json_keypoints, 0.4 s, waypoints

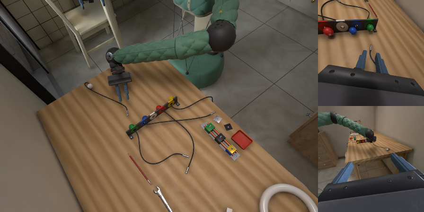R 680 -247 948, 35 93 -15, 93 -32 18, 110. L 912 313 806, 42 69 -58, 85 -52 0, 26. Camera 1079 893 1642, -27 -43 -86, -74 66 -10
{"right": {"points": [638.8, -358.5, 966.2, 620.0, -226.8, 935.8, 740.9, -268.2, 959.4]}, "left": {"points": [860.7, 229.9, 875.7, 931.1, 301.1, 805.8, 892.3, 325.1, 805.9]}}

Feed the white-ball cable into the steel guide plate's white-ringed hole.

{"right": {"points": [639.0, -358.4, 966.5, 620.0, -226.7, 936.0, 741.0, -268.0, 959.6]}, "left": {"points": [868.0, 249.4, 840.2, 940.3, 318.8, 770.3, 902.0, 343.5, 770.1]}}
